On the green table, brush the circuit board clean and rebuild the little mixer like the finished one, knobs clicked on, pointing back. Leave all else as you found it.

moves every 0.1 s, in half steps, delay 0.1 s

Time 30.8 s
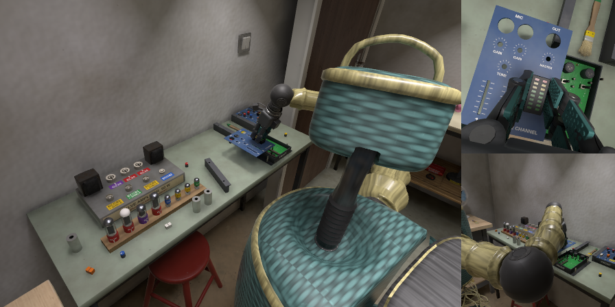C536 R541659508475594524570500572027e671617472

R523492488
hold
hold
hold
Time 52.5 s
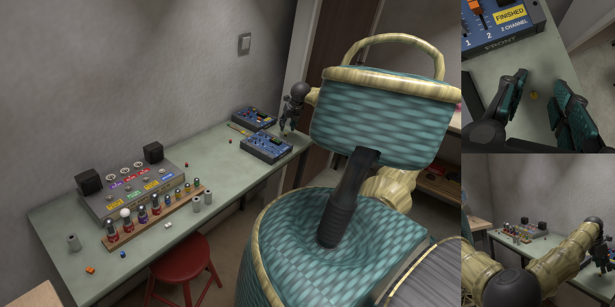C536 R580672556496594535599500512043e680625466

hold
R498516501500508500488
R498532501500514500487
R498538501500510500500
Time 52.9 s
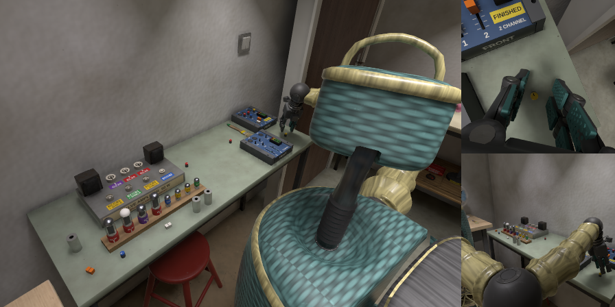C536 R580674556498594535600499508030e679625466

R499536498
R499520498
R500506500
hold
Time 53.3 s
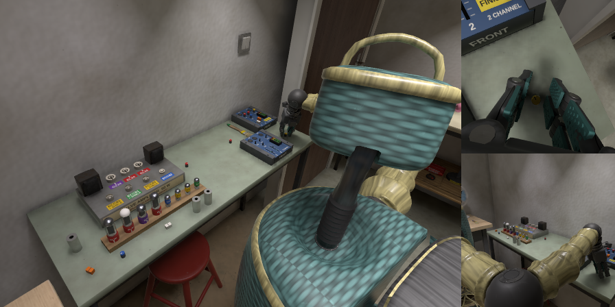C536 R580680556499594535600500505030e679626467

R499498498500502500470
hold
hold
hold
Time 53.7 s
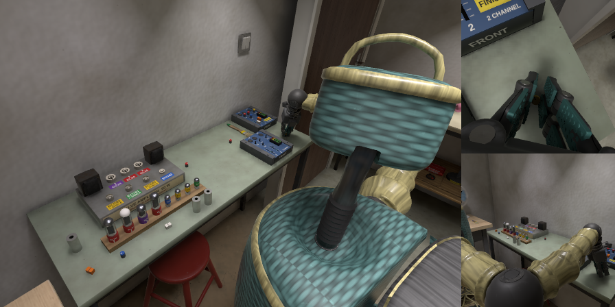C536 R580680556499594535600500504012e679626467

hold
hold
R497474497
R490448491
R467436477500498500500
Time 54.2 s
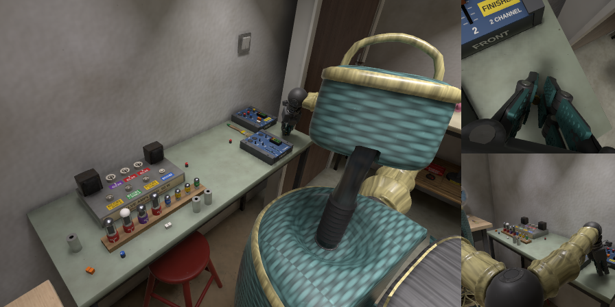C536 R580677556499594535600500504012e679625467

R443442461500496500500
R424450449
R418460443499496498500e466470523
R418464443e463470524
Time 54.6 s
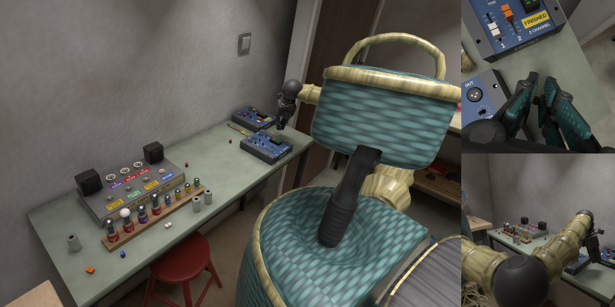C536 R567665548498594535600500506012e675620470

R424470449500496500500e464472522
R443476461
R461484473498498501500
R479492485
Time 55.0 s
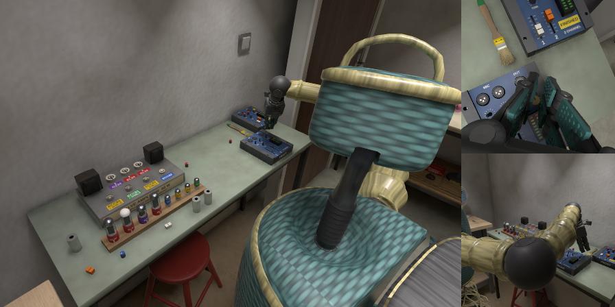C536 R553659538498594535600499509012e667613474

R491496493
hold
hold
R500516500500506500500
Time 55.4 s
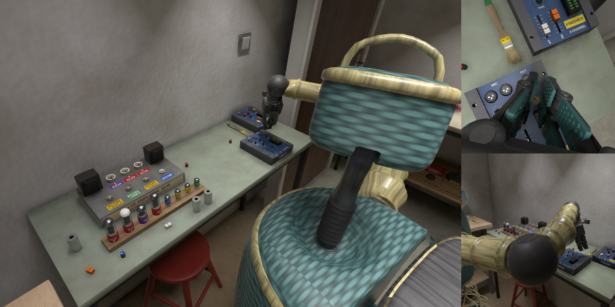C536 R551659537498594535600499509012e665612475

R500530500498514501500
R502532499498514501500
R502524499501508502500
R500518500
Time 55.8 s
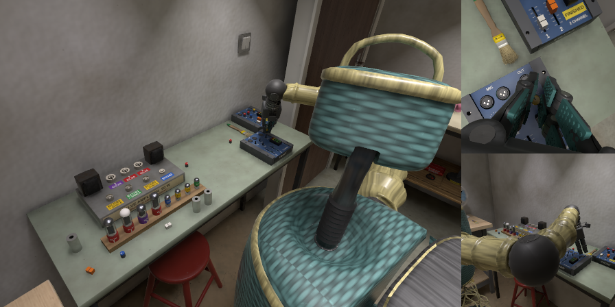C536 R552664537500594534600500501012e664612476

R499516498500502500500
R499516498
R499516498
R500516500
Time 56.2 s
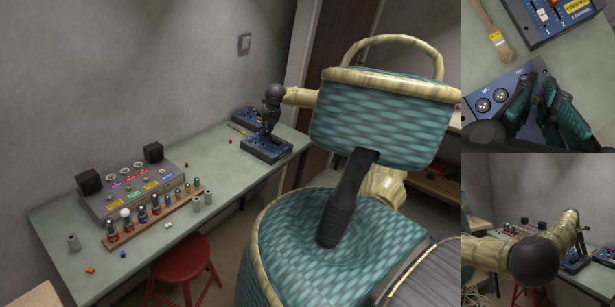C536 R552668537500594534600500500012e665613476

R500516500
R500514500
R499514498
R498520501
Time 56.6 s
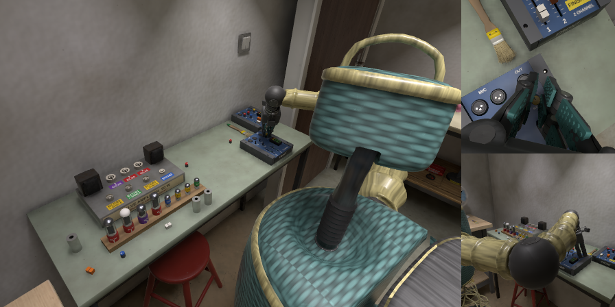C536 R552670537500594534600500500012e665614476

R498524501
R498524501
hold
hold
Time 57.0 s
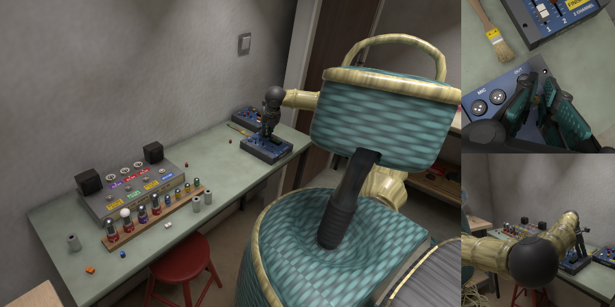C536 R552671537500594535600500500012e665614476

R499512498
R499502498498500501511
R499500498
hold
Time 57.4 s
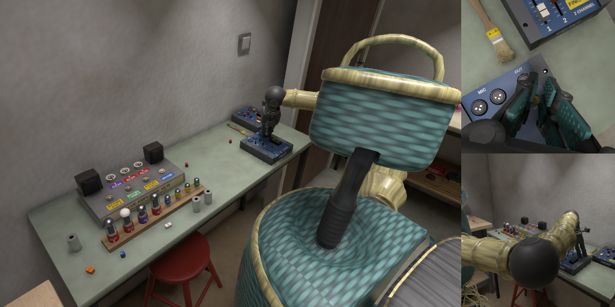C536 R552671537500594534600500500017e665614476

hold
R499492498
R499474498
R493454499500496500504
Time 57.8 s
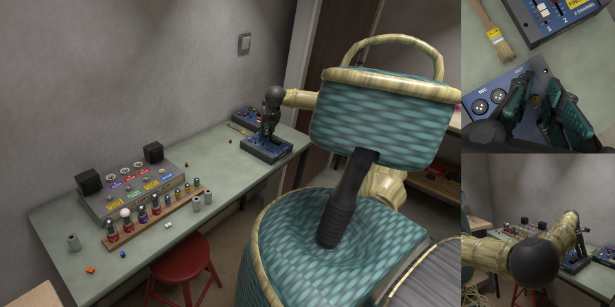C536 R552670537500594534600500500023e665614476

R471452497502480499500
R445464497501462497510
R426486499500450500500e465486519
R416506496500444500506e462492523
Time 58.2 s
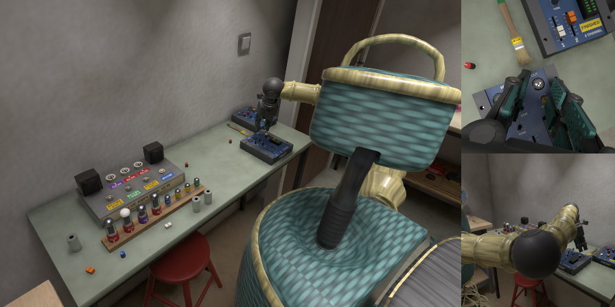C536 R544661537494594533598500519033e662610477

R416514496500442500500e458494524
R413514495501440502500e455492523
R413514495501440502500e454496524
R416512496501442502500e450500525
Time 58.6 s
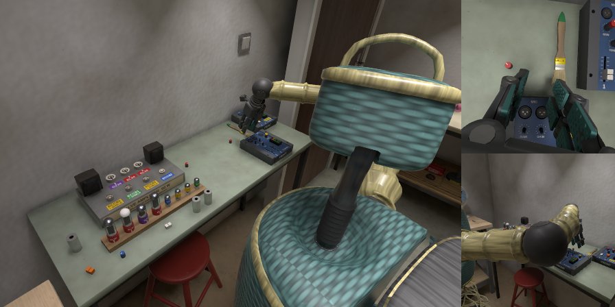C536 R525664536480594527581500559040e652608482

R420518495501444502500
R427522496501448502503
R451528497501466502500
R473532498501482502500
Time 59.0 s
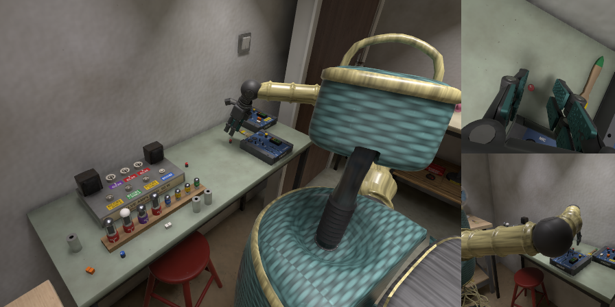C536 R509668535471594518552500586043e641608488

R488522498501492502500
hold
R499500498500500500500
hold
hold
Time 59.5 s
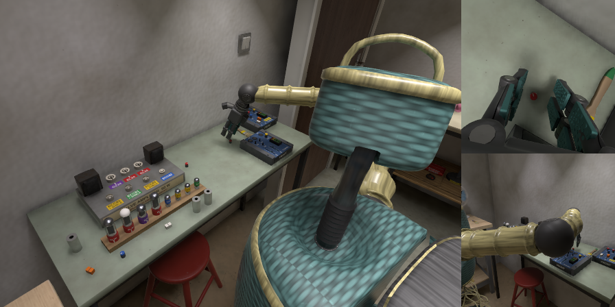C536 R507672535470594516547500588043e639609489

hold
R499518498500494500488
R498536496500490500500
R499540498
R499532498500498500500
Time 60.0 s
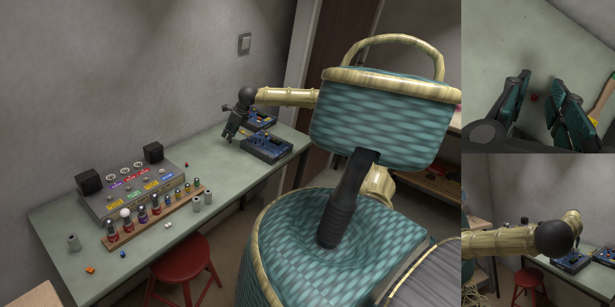C536 R507677535469594515543500590031e639611490

R499518498
hold
hold
R500498500500500500469
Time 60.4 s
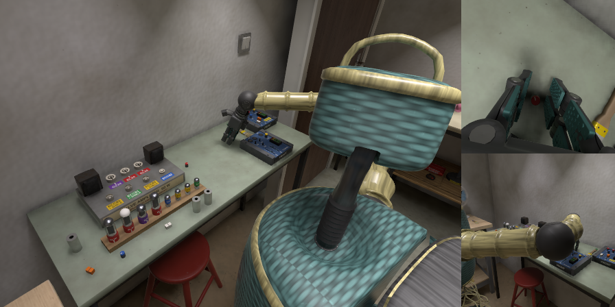C536 R507680535469594515543500590031e638612490

hold
hold
R499500498
hold
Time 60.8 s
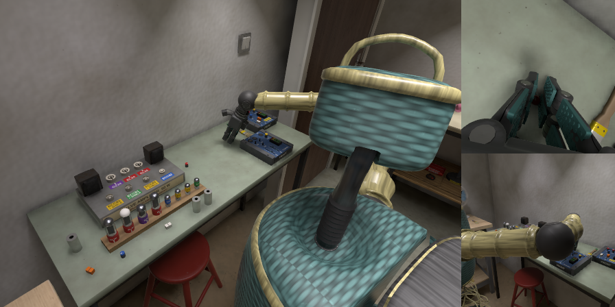C536 R507680535469594515543500590012e639612490

hold
R502474499500502500500
R507446497500506500500
R533430491500522500500
R559434486500542500500e550488475
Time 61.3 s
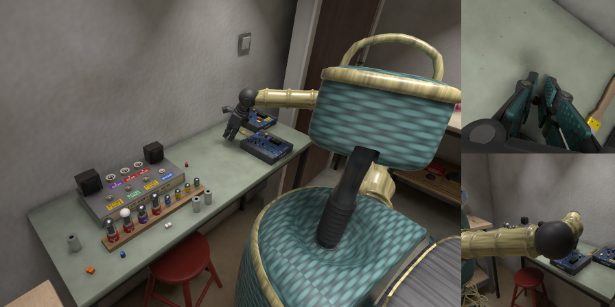C536 R508675535469594515545500589012e640610489

R584454484500558500500
R599480482499568498500
R601494482499570498500
R596498481499566498500
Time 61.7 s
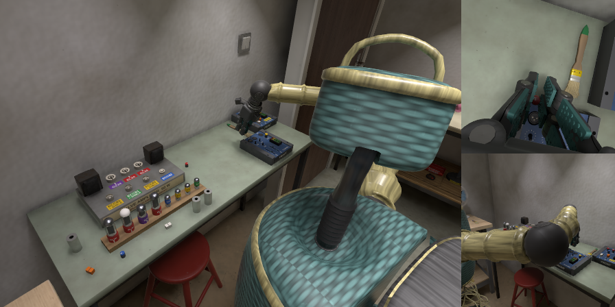C536 R525665532477594526576500565012e653609482

R578502485499554498500
R554502488499540498500
R527502493499522498500
hold
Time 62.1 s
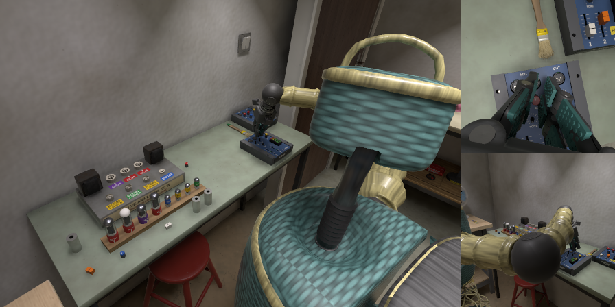C536 R541665529489594533595500530012e663612477

R500500500
hold
hold
R499508498498502501500
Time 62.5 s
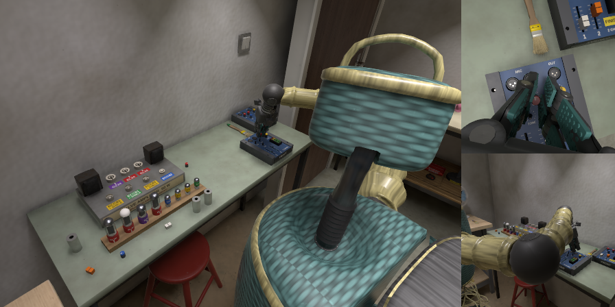C536 R543665528491594533596500527012e664612476

R500516500
R500518500
R500514500
R499514498
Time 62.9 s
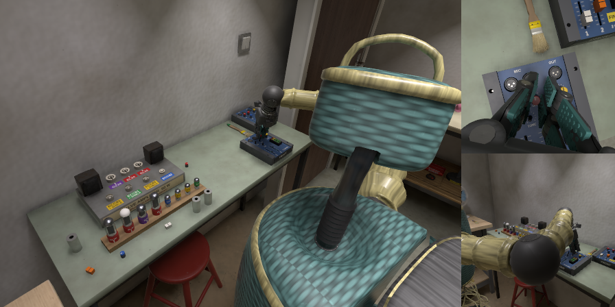C536 R543668528491594533597501526012e664613476

R499516498
R500514500
R500514500
R500520500
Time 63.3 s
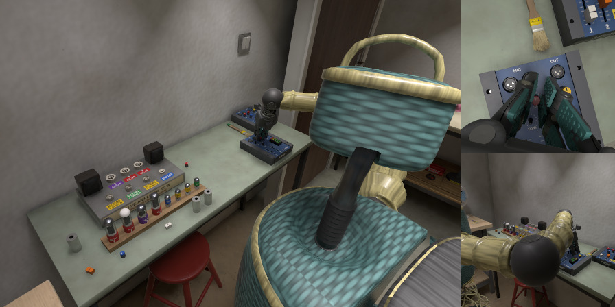C536 R543670528491594533597501526012e664613477

R501524502
hold
hold
R500512500
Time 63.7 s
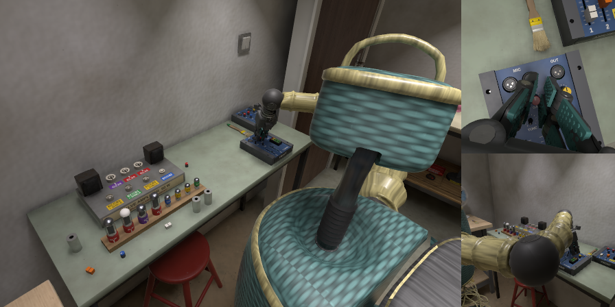C536 R543670528490594533597501526012e664613477

R500502500499500498510
R500500500
hold
R499498498
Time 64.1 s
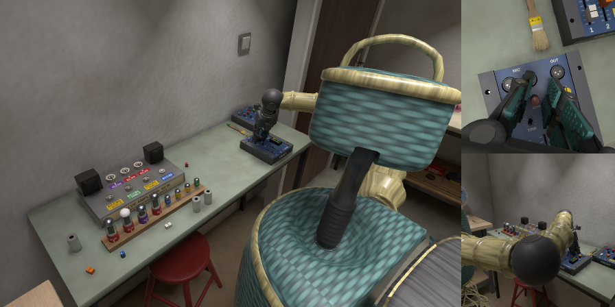C536 R543671528491594533597500526023e663613477

R499494498
R497472499e498498501
R492450497500498500503
R466452482500496500500
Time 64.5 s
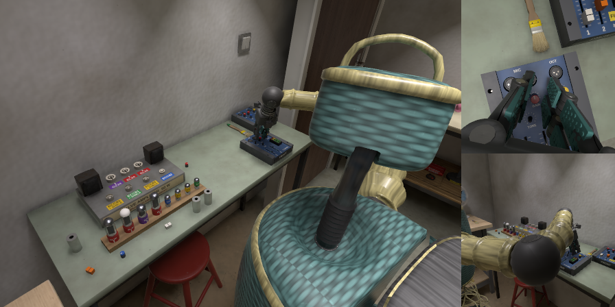C536 R543667528491594533597500526023e663613477

R436468466500494500506
R415490458500492500500
R407506454500490500504
R406514453500490500500e424472532
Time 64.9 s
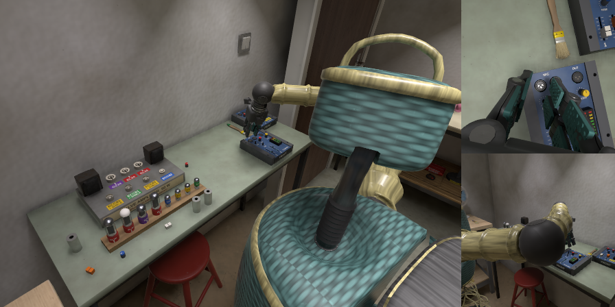C536 R529662521490594532595500531032e655606480

R406514453500490500503e422476531
R406514453500490500500e420474527
R406512453500490500503e418478526
R408512452501490502500
